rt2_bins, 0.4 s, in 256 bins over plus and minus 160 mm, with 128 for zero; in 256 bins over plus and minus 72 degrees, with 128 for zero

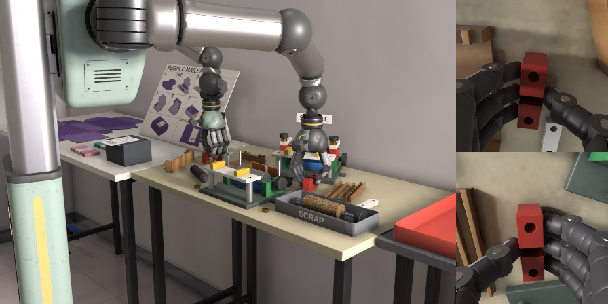R 606 -65 35, 0 0 -100, -64 77 0, 15, tips 0 -17 144, 23 16 146, 0 15 146, -23 15 146. L 465 320 37, 0 0 -100, -31 95 0, 15, tips 0 16 144, 23 -16 146, 0 -16 146, -23 -17 146. Base. Camera -175 -1300 485, 38 89 -25, 92 -40 -1

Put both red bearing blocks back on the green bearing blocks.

0 127 128 159 129 128 124 255 128 128 128 128 128 128 128 128 128 128 128 128 126 120 180 129 128 128 254 128 128 128 128 128 128 128 128 128 128 128 128 128 128 128
